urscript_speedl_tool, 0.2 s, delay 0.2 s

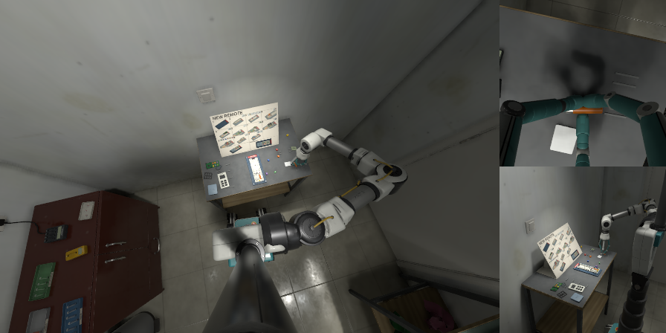R 314 1060 432, 0 100 0, -7 0 -100, 5, tips 0 -5 200, 5 3 200, -15 9 199. Base. Camera 1073, -1 93 36, 100 1 0

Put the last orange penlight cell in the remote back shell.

speedl(in_tool([0.000, -0.002, -0.036, 0.00, 0.00, 0.00]), a=5)
rq_move(255)
set_thumb([0.000, 0.000, 0.000])
set_index([0.000, 0.000, 0.000])
set_middle([0.000, 0.000, 0.000])
set_base([0.000, 0.000, 0.00])
